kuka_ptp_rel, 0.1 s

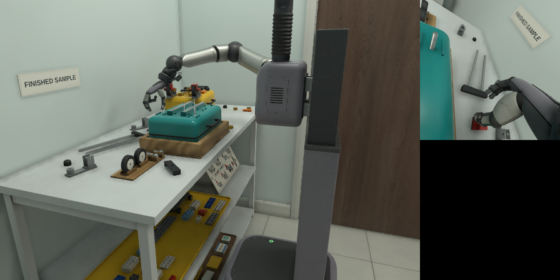R joints 115 35 66 91 -77 -45 17, 562 -18 883, -5 2 -100, 79 62 -3, 40, tips 13 13 105, 20 65 105, 5 66 106, -8 34 55. Torso joints 636. Base. Camera -97 1100 1153, 33 -89 -31, -94 -35 -1

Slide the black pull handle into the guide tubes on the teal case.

PTP_REL {A1 -4.01, A2 -3.83, A3 3.20, A4 -7.92, A5 3.96, A6 -3.03, A7 -10.55}
